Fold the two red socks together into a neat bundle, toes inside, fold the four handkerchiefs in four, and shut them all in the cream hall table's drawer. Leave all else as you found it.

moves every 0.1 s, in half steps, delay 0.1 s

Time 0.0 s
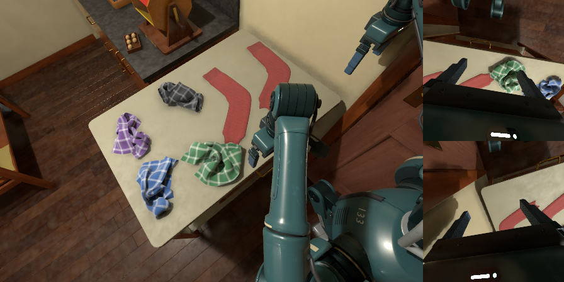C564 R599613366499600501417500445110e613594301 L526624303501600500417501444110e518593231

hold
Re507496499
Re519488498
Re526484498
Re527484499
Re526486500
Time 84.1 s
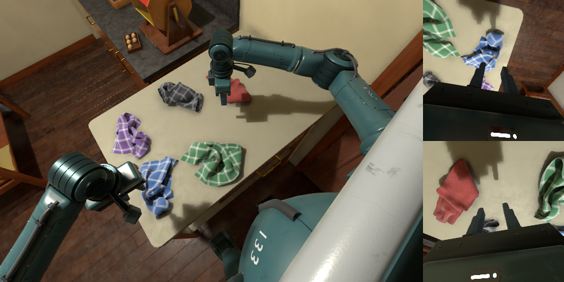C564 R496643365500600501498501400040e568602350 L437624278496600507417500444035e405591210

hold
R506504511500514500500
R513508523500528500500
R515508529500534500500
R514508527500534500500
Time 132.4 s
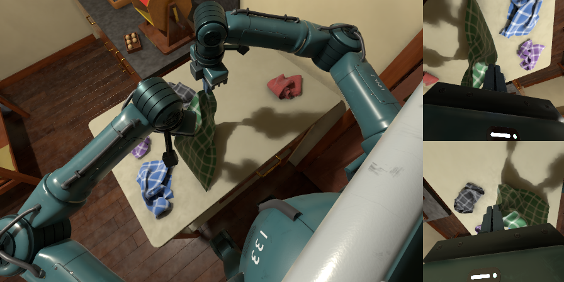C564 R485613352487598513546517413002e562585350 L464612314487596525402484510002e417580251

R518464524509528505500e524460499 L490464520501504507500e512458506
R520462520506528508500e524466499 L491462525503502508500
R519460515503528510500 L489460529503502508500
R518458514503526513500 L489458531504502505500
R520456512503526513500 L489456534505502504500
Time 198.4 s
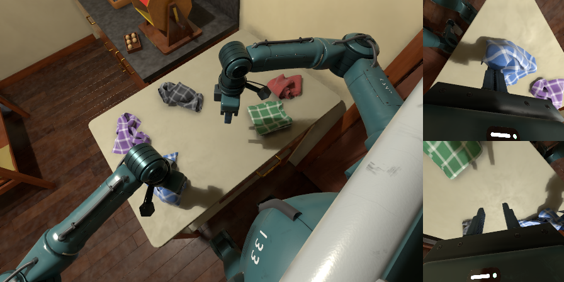C564 R499632339492600501489500401040e576593351 L457643285500600500408500539003e407595229

hold
L500500500
hold
hold
hold
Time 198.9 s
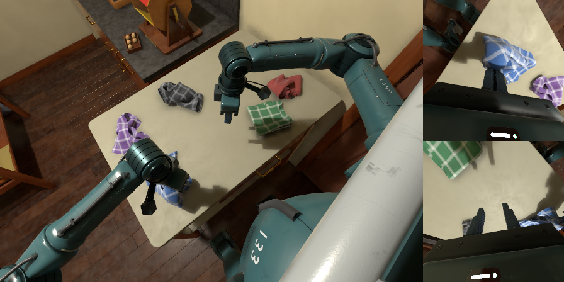C564 R499632339492600501489500401040e576593351 L459640286500600500408500539003e408594231

hold
hold
hold
hold
hold
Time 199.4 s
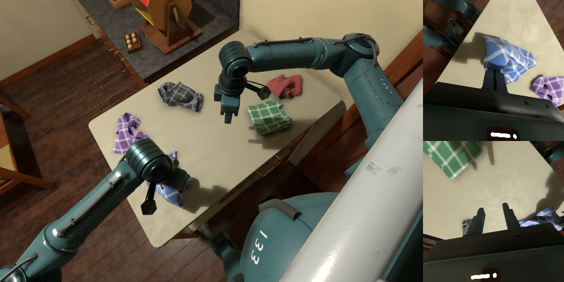C564 R499632339492600501489500401040e576593351 L459640286500600500408500539003e408594231

hold
hold
hold
hold
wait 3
R511500504501502502500 L505478509507500499500
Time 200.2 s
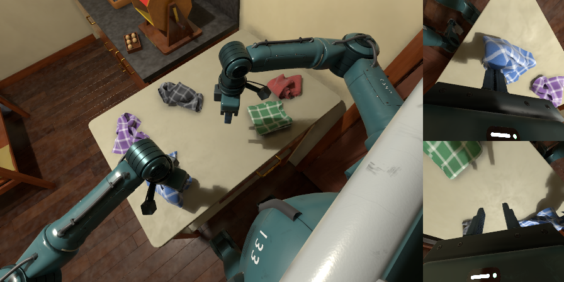C564 R499632339492600501489500401040e576593351 L459640286500600500408500539003e408594231

R520500510501504504500 L509456518512502499500e498472504
R525500513501504504500e534502499 L512446521514504499500e499470506
R525498513501504504500 L510446520514502499500
R524498512501506504500 L509446521514502499500
R525502509501504504500 L509450521514504499500
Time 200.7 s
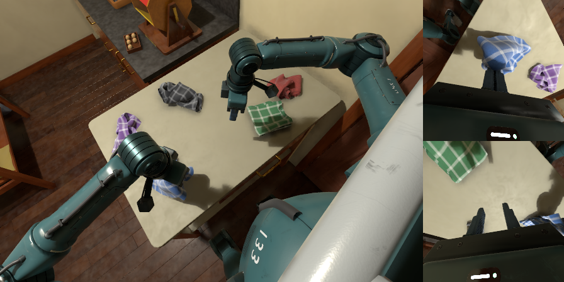C564 R504632341488599502486500401040e582593351 L461629290501600510409497541003e408589232

R523500513501504504500 L510448523514504499500
R524500512501504504500 L510446520513502497500
R525500513501506504500 L510446520513502497500
R525498513501504504500 L509446521514502499500
R520500512502504506500 L505444526513504500500
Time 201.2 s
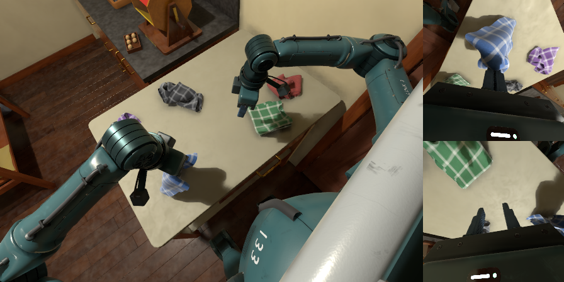C564 R510632344484599503482500402040e592594350 L463615295503597522410493542003e409584234

R516500511501504507500 L501442530513504500500
R514500512501504507500 L499442531513502500500
R514500512502504506500 L499442531514502499500
R514500512502502506500 L499442531514504499500
R514498512502502506500 L499442531514504502500
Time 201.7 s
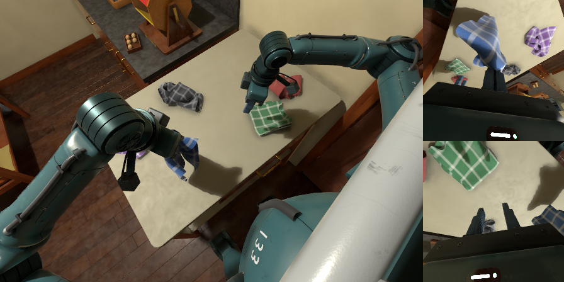C564 R515632348479598505478500402040e600594348 L464600303504594534411488543003e410578237

R516500511502504506500 L501442530514502502500e509470508
R516500511502504506500 L499440528514502499500
R514500512501504507500 L498440530514502499500
R514500512501504507500 L499440531513504500500
R514500512502502506500 L499442531513504500500
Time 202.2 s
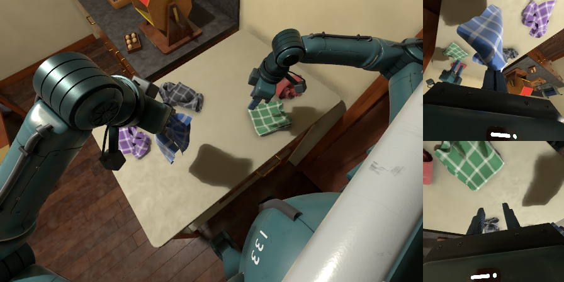C564 R519632351473596507475500403040e607595345 L464584312505589546412482544003e413571240

R516498511502502506500 L499442531513502500500
R516498511502504506500 L498440530516502501500
R514500512501504504500 L501444527513504500500
R508500507 L501466517508502501500
hold
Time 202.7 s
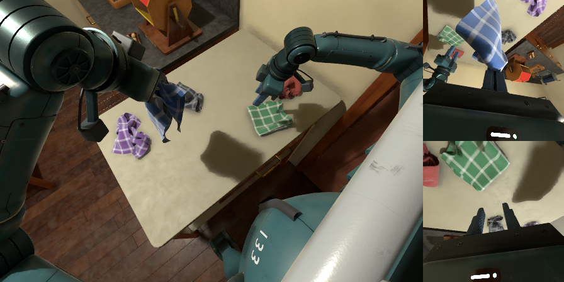C564 R523631354468594510472500404040e614595342 L463568320507583556413477544003e416565244

R500500500 L498500501
hold
hold
hold
hold
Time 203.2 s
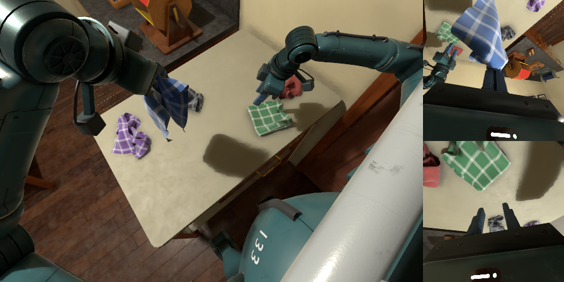C564 R523631354468594510472500404040e614595342 L463566321506582557414476544003e417565244

hold
hold
hold
hold
hold
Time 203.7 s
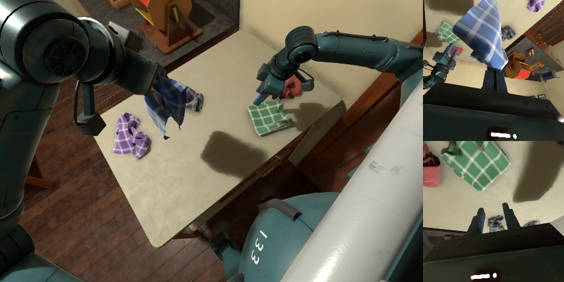C564 R523631354468594510472500404040e614595342 L463566321506582557414476544003e417565244

hold
hold
hold
hold
hold
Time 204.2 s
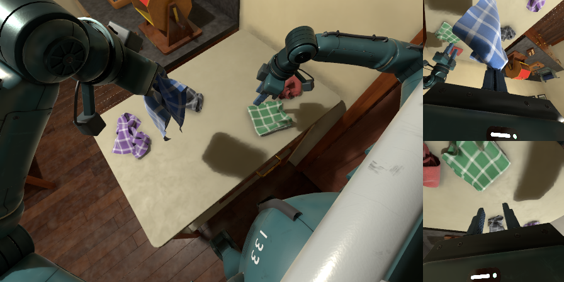C564 R523631354468594510472500404040e614595342 L463566321506582557414476544003e417565244

hold
hold
hold
hold
R500500500501500502500
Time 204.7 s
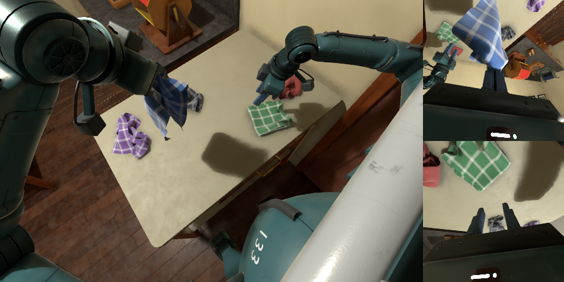C564 R523631354468594510472500404040e614595342 L463566321506582557414476544003e417565244

hold
hold
hold
hold
hold
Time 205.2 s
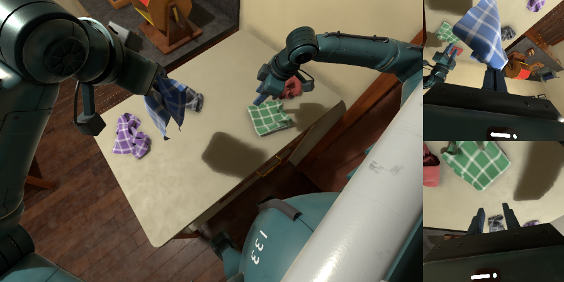C564 R523631354467594510472500404040e614595342 L463566321506582557414476544003e417565244

hold
hold
hold
hold
hold
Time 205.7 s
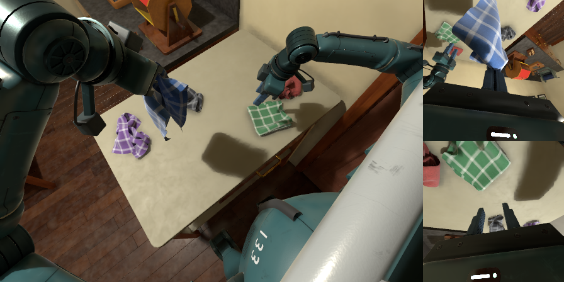C564 R523631354467594510472500404040e614595342 L463566321506582557414476544003e417565244

hold
hold
hold
hold
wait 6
R492500499499496506500 L497498500498490491500
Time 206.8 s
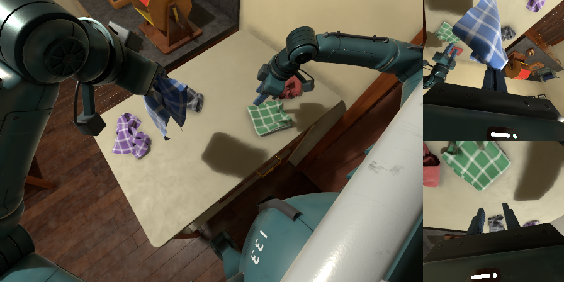C564 R523631354467594510472500404040e614595342 L463566321506582557414476544003e417565244

R484500499499490511500 L494498502496482485500
R482498499497490512500 L492498503496478482500
R479498499499490511500 L494498502498478484500
R479498499500488513500 L493496501498478484500
R480498498500488513500 L493496501498478484500
